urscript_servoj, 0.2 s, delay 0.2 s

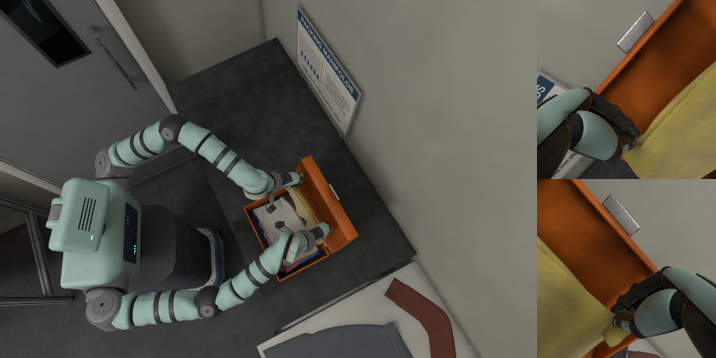R joints 94 25 -38 44 75 -77 33, 742 -66 239, 16 6 -99, 92 35 17, 0, tips 12 38 104, 20 46 106, 4 45 106. L joints 130 35 -120 72 -113 69 -112, 677 103 239, 16 6 -99, -92 -35 -17, 0, tips 8 -40 101, 17 -44 104, 3 -53 104. Torso joints 225. Base. Camera 627 -246 1319, -3 33 -94, 99 -10 -7
servoj([1.6432, 0.4313, -0.6673, 0.7594, 1.3055, -1.3371, 0.5692]) # right
rq_move(255) # right
set_thumb([0.012, 0.038, 0.104]) # right
set_index([0.020, 0.046, 0.106]) # right
set_middle([0.004, 0.045, 0.106]) # right
servoj([2.2632, 0.6194, -2.0896, 1.2531, -1.9691, 1.2107, -1.9587]) # left
rq_move(255) # left
set_thumb([0.008, -0.040, 0.101]) # left
set_index([0.017, -0.044, 0.104]) # left
set_middle([0.003, -0.053, 0.104]) # left
set_torso([0.225])
set_base([0.000, 0.000, 0.0000])

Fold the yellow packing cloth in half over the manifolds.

servoj([1.6336, 0.4058, -0.6741, 0.7137, 1.2804, -1.2832, 0.5333]) # right
set_thumb([0.014, 0.048, 0.099]) # right
set_index([0.017, 0.036, 0.101]) # right
set_middle([0.004, 0.040, 0.103]) # right
servoj([2.2298, 0.6082, -2.0948, 1.2437, -1.9892, 1.1844, -1.9273]) # left
set_thumb([0.016, -0.058, 0.091]) # left
set_index([0.017, -0.030, 0.096]) # left
set_middle([0.004, -0.046, 0.101]) # left
